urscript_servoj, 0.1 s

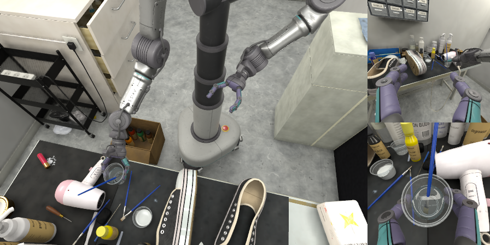R joints 2 8 -116 54 63 21 -162, 216 -502 47, 59 -55 -59, -68 -73 0, 47, tips 0 -31 96, 8 27 97, -8 26 97. L joints 59 4 50 86 111 -44 -133, 249 -143 197, 34 -93 -14, -94 -34 0, 64, tips 0 38 96, 8 -37 97, -8 -37 97. Torso joints 477. Camera 513 -391 689, -46 22 -86, 51 86 -5
servoj([0.0306, 0.1470, -2.0317, 0.9360, 1.0934, 0.3596, -2.8320]) # right
rq_move(111) # right
set_thumb([0.000, -0.031, 0.096]) # right
set_index([0.008, 0.027, 0.097]) # right
set_middle([-0.008, 0.026, 0.097]) # right
servoj([1.0271, 0.0667, 0.8750, 1.4957, 1.9368, -0.7693, -2.3150]) # left
rq_move(59) # left
set_thumb([0.000, 0.038, 0.096]) # left
set_index([0.008, -0.037, 0.097]) # left
set_middle([-0.008, -0.037, 0.097]) # left
set_torso([0.477])

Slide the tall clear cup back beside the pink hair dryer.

servoj([0.0317, 0.1489, -2.0321, 0.9311, 1.0953, 0.3596, -2.8335]) # right
rq_move(156) # right
set_thumb([0.000, -0.025, 0.096]) # right
set_index([0.008, 0.024, 0.097]) # right
set_middle([-0.008, 0.023, 0.097]) # right
servoj([1.0273, 0.0659, 0.8753, 1.4950, 1.9376, -0.7687, -2.3151]) # left
